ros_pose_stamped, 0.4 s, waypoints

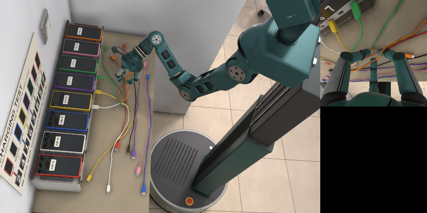R 499 28 58, 16 29 -94, -45 -83 -33, 18, tips 0 -17 152, 15 9 153, -15 9 152. Base. Camera 205 733 1228, 7 -49 -87, -89 -41 17
pose: {position: {x: 0.4993, y: 0.0277, z: 0.0578}, orientation: {x: -0.956, y: 0.240, z: -0.041, w: 0.163}}
gripper: {position: 0.0179}
thumb: {thumb_x: 0.0000, thumb_y: -0.0173, thumb_z: 0.1522}
index: {index_x: 0.0148, index_y: 0.0085, index_z: 0.1528}
middle: {middle_x: -0.0150, middle_y: 0.0087, middle_z: 0.1519}
base: {forward: 0.0000, left: 0.0000, turn_left: 0.000}

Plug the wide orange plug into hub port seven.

pose: {position: {x: 0.4785, y: 0.0572, z: 0.1007}, orientation: {x: -0.946, y: 0.179, z: -0.050, w: 0.267}}
gripper: {position: 0.0176}
thumb: {thumb_x: 0.0000, thumb_y: -0.0176, thumb_z: 0.1522}
index: {index_x: 0.0144, index_y: 0.0083, index_z: 0.1528}
middle: {middle_x: -0.0162, middle_y: 0.0092, middle_z: 0.1519}
base: {forward: -0.0001, left: 0.0000, turn_left: 0.000}
